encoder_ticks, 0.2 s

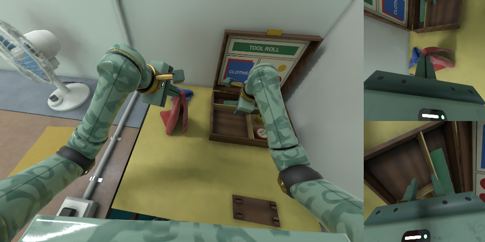R joints 39 12 -18 97 64 -135 -5, 562 -214 868, 31 -3 -95, 91 -26 31, 35. L joints 45 13 -33 122 77 -123 -15, 501 42 1000, 50 -44 -75, -76 20 -62, 2. Torso joints 304. Base. Head 3 54. Camera 152 4 1329, 58 3 -81, 5 -100 0
2497,2185,1842,3157,2780,514,1991,35,2562,2201,1678,3438,2922,652,1878,2,304,0,0,2048,2081,2667

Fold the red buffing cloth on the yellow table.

2497,2184,1842,3157,2780,513,1991,35,2543,2212,1677,3444,2914,664,1866,0,304,0,0,2048,2083,2666
